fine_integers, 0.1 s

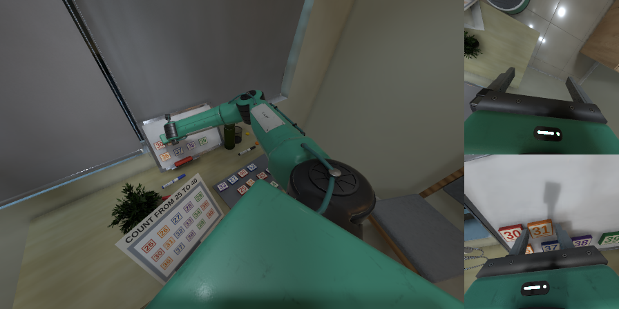R 811 -364 911, 68 -18 -71, -26 -97 0, 57. L 504 498 1303, 0 0 -100, 0 100 0, 110. Base. Head -50 45. Camera 108 -61 1483, 45 -54 -71, -77 -64 0
81120,-36384,91085,27931,-3673,11472,5678,50433,49773,130344,2,-31397,26,11000,0,0,0,-8759,7898

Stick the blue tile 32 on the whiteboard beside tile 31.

79542,-36182,91790,27934,-3662,11468,6178,50392,49747,130371,2,-31409,15,11000,-2,4,4,-8753,7897
